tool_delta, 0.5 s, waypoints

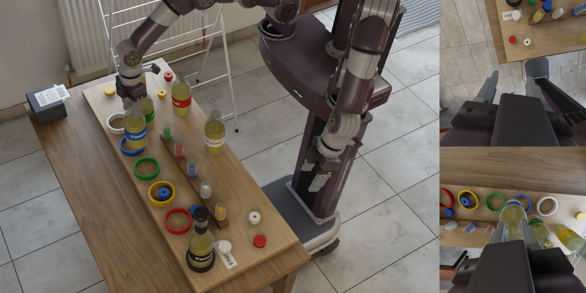R -239 1228 1165, -5 100 -7, -70 1 71, 37. L 293 1142 844, -20 98 -3, -17 -1 99, 60. Base. Camera 1478, 3 77 64, 100 -4 0

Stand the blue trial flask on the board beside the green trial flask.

R496537515500500501490 L500500500500499499500 B500500500
